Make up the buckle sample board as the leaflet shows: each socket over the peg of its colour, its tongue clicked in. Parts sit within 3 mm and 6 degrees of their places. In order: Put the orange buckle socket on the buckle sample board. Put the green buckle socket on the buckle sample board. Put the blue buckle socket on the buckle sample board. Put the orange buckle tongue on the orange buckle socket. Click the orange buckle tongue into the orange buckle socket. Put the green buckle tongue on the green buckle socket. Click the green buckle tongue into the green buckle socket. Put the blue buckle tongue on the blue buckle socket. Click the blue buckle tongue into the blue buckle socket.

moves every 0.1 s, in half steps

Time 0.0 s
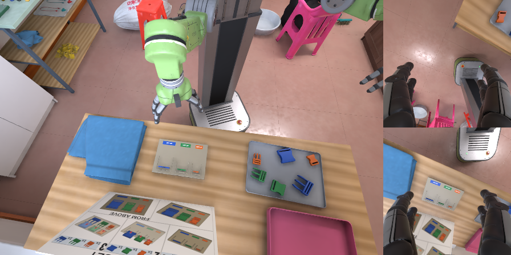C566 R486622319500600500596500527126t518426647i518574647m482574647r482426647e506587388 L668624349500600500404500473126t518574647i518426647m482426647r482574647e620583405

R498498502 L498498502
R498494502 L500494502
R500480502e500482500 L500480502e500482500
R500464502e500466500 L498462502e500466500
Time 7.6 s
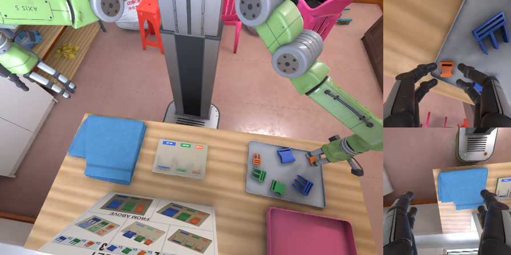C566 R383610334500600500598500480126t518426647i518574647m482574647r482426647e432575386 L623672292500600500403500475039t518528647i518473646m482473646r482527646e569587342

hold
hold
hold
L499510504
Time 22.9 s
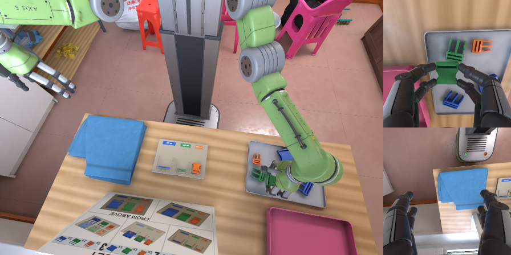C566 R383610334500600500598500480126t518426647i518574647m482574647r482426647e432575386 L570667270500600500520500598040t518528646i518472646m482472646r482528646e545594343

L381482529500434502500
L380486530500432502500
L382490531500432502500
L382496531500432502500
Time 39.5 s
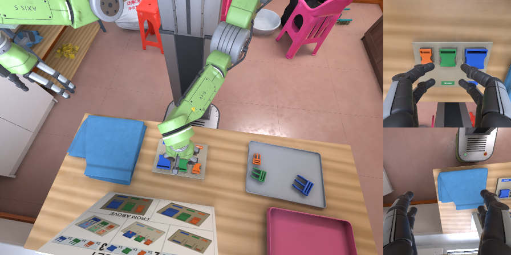C566 R382610334500600500598500480126t518426647i518574647m482574647r482426647e432574386 L491663291499600499401499517049t518533646i518468646m482468646r482533646e526591358

L623486503t500496500i500504500m500504500r500496500
L621492503t500496500i500504500m500504500r500496500
L622498505500502498500i500504499m500504499r500495499
L622502505500504498500i500501500m500501500r500498500
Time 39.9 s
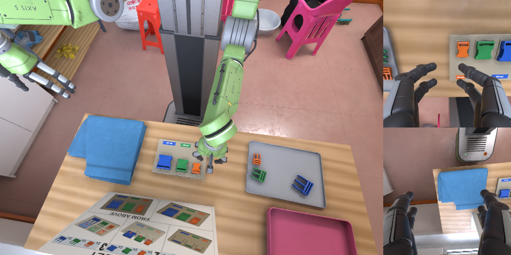C566 R382610334500600500598500480126t518426647i518574647m482574647r482426647e432574386 L517661292499600500402499519041t518529646i518472646m482472646r482528646e533591366

L622506505t500498500i500503500m500503500r500497500
L500498502500500500500t500495499i500508499m500508499r500492499
L449496501t500491498i500513497m500513497r500487497
Lt500491498i500512497m500513497r500488497
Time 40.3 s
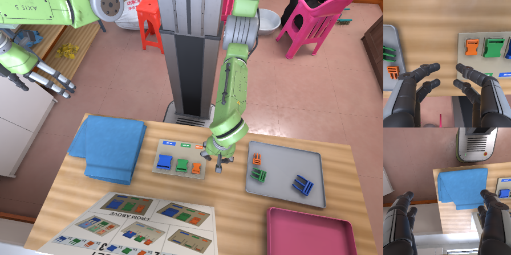C566 R382610334500600500598500480126t518426647i518574647m482574647r482426647e432574386 L520661292499600500402499519025t518522645i518481644m482481644r482519645e534591368

Lm500508498
Lm500503499r500497499
Lt500506502i500491503m500490503r500510503
Lt500510502i500487503m500486503r500514503
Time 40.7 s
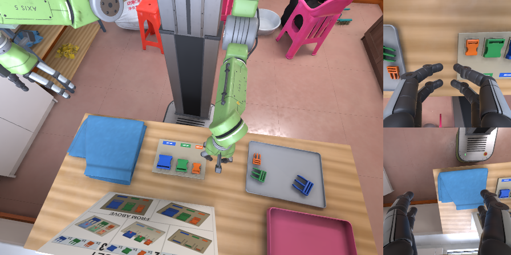C566 R382610334500600500598500480126t518426647i518574647m482574647r482426647e432574386 L520661292499600500402499519023t518521645i518482645m482482645r482518645e534591368

Lt500509502
Li500493501
R498502498 L507500503
R493508495 L521500502500500498500
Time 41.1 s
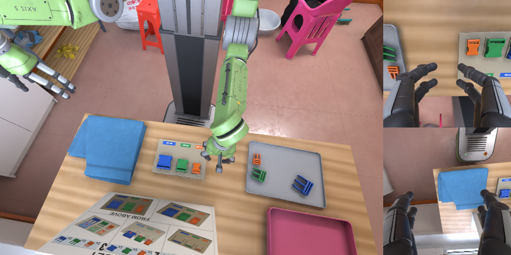C566 R382610333500600500598500480126t518426647i518574647m482574647r482426647e431575386 L521661292499600500402499519039t518528646i518473646m482472646r482528646e534591368

R487516486 L539500502
R479526478 L560502504500502500500
R474530473 L578506504
R472530473 L597510504500502498500
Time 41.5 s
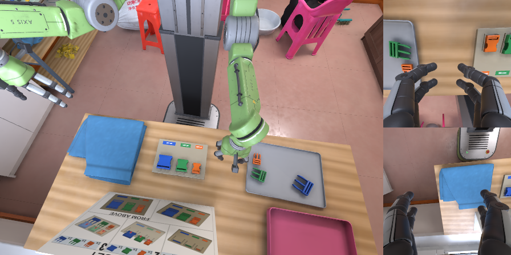C566 R377616328500600501598500480126t518426647i518574647m482574647r482426647e427578381 L536662292499600500402499520040t518528646i518472646m482472646r482528646e535592369

R477526476e482510481 L607516504500502498500
R485518485e490498492 L611526503500502498500
R492508493e495500495 L605530504500502498500e504508491
L587528504502502498500
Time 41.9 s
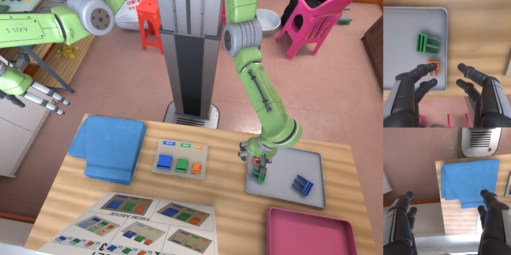C566 R374620325500600501598500480126t518426647i518574647m482574647r482426647e424579378 L558668293499600500402499522040t518528646i518472646m482472646r482528646e537594367

L566522502502502498500
L543514501500502498500
L523508501
hold
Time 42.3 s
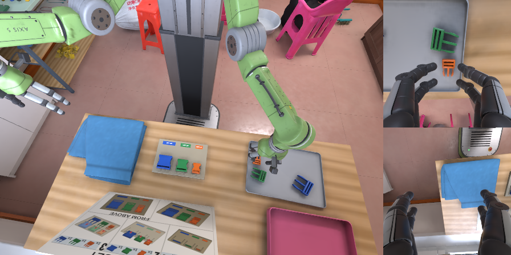C566 R374620325500600500598500480126t518426647i518574647m482574647r482426647e424580378 L566671293499600500403499523040t518528646i518472646m482472646r482528646e539594364

R500500502
hold
hold
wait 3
R501498504
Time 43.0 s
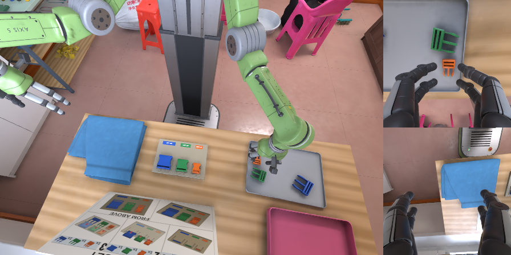C566 R374620325500600500598500480126t518426647i518574647m482574647r482426647e424580378 L566671293500600500403500523040t518528646i518472646m482472646r482528646e539595364

hold
hold
hold
L500512502
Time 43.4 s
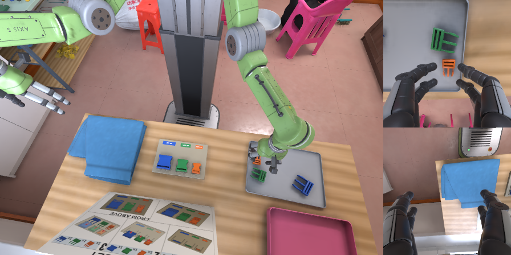C566 R374620325500600500598500480126t518426647i518574647m482574647r482426647e424580379 L566671293500600500403500523040t518528646i518472646m482472646r482528646e539595364

L498524500
L500526500
L502522502
L505516503
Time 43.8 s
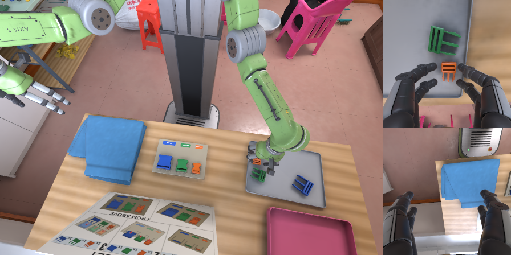C566 R374620325500600500598500480126t518426647i518574647m482574647r482426647e424580379 L566677293500600500403500522040t518528646i518472646m482472646r482528646e539596363

L506510501
L506510501
L504512501
hold
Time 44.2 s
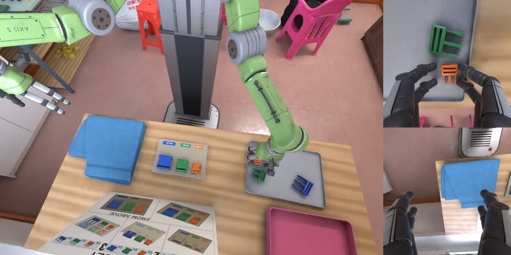C566 R374620325500600500598500480126t518426647i518574647m482574647r482426647e424580379 L567679293500600500403500522040t518528646i518472646m482472646r482528646e540596362

L500502502
Lt500498500i500502500m500502500r500498500
Lt500495500i500504500m500504500r500496500
hold
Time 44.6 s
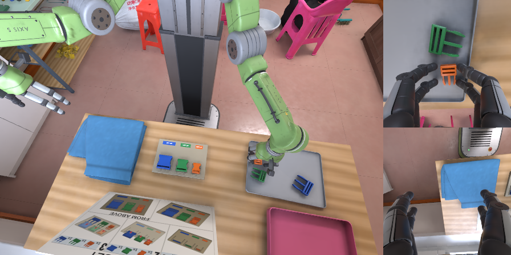C566 R374620325500600500598500480126t518426647i518574647m482574647r482426647e424580379 L567679293500600500403500522034t518525646i518474646m482474646r482526646e540596362

Lt500495500i500504500m500504500r500496500
Lt500496500i500504500m500504500r500496500
Li500504500m500504500r500496500
Lt500499500i500502500m500501500r500499500
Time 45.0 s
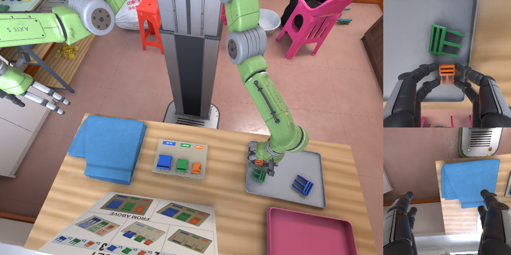C566 R374620325500600500598500480126t518426647i518574647m482574647r482426647e424580379 L567679293500600500403500522030t518522647i518476647m482479646r482522646e540596362

Lt500496498i500507498m500505498r500495498
Lt500492497i500512496m500509497r500490497
Lt500491497i500514496m500511497r500489497
Lm500509497
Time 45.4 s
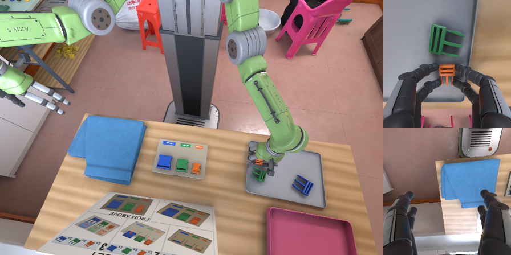C566 R374620325500600500598500480126t518426647i518574647m482574647r482426647e424580379 L567679293500600500403500522027t518521646i518477646m482482645r482520646e540596362

Li500513496
hold
hold
L500492502
L498484502
